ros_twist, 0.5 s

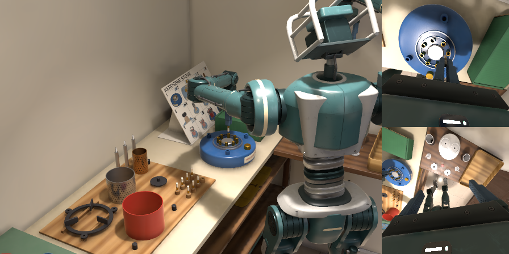R 525 -243 517, 0 0 -100, 0 -100 0, 110. L 567 210 147, -1 1 -100, 81 -59 -2, 6. Base. Camera -1281 575 1101, 88 -9 -46, -12 -99 -3

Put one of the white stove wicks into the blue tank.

right_twist: {linear: {x: 0.000, y: 0.000, z: 0.000}, angular: {x: 0.00, y: 0.00, z: 0.00}}
right_gripper: {position: 0.110}
left_twist: {linear: {x: 0.010, y: -0.006, z: -0.011}, angular: {x: 0.00, y: 0.00, z: 0.00}}
left_gripper: {position: 0.004}
cmd_vel: {linear: {x: 0.000, y: 0.000}, angular: {z: 0.000}}
